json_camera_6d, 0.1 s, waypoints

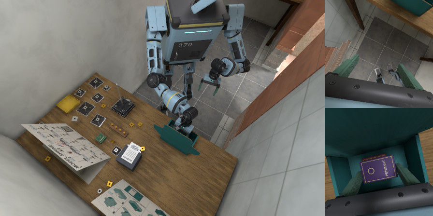R 110 180 1111, -26 70 67, -83 -51 22, 84. L 318 -118 1195, -18 74 65, -94 -32 11, 100. Base. Camera 1116, 6 -50 -86
{"right": {"position": [0.110, 0.180, 1.111], "rotation": [-0.496, 0.496, -0.713, -0.829, -0.515, 0.219], "gripper": 0.084}, "left": {"position": [0.318, -0.118, 1.195], "rotation": [-0.291, 0.592, -0.752, -0.940, -0.324, 0.109], "gripper": 0.100}, "base": [0.000, 0.000, 0.000]}

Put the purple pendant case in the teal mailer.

{"right": {"position": [0.106, 0.198, 1.139], "rotation": [-0.497, 0.497, -0.711, -0.831, -0.509, 0.226], "gripper": 0.075}, "left": {"position": [0.318, -0.118, 1.195], "rotation": [-0.288, 0.597, -0.749, -0.942, -0.318, 0.109], "gripper": 0.100}, "base": [0.000, 0.000, 0.000]}
